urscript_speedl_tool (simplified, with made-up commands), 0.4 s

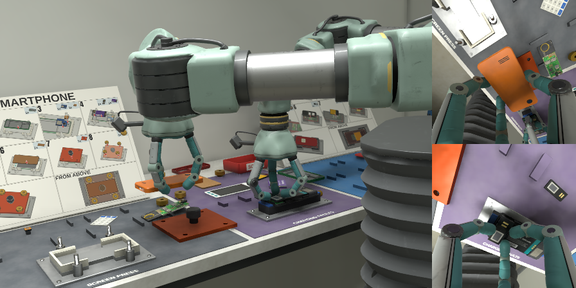R 111 344 1067, 0 100 0, 84 0 54, 24, tips 0 -24 133, 14 10 131, -15 10 131. L -98 268 953, 0 100 0, -53 0 85, 55, tips 0 47 148, 23 -20 146, -21 -20 147. Base. Camera 379, -1 20 98, 100 5 0

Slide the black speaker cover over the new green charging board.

right: speedl(in_tool([0.000, 0.000, 0.000, 0.00, 0.00, 0.00]), a=5)
right: rq_move(209)
right: set_thumb([0.000, -0.006, 0.001])
right: set_index([0.010, 0.005, 0.001])
right: set_middle([-0.012, 0.005, 0.003])
left: speedl(in_tool([0.000, 0.000, 0.000, 0.00, 0.00, 0.00]), a=5)
left: rq_move(182)
left: set_thumb([0.000, 0.000, 0.000])
left: set_index([0.000, 0.000, 0.000])
left: set_middle([0.000, 0.000, 0.000])
set_base([0.000, 0.000, 0.000])
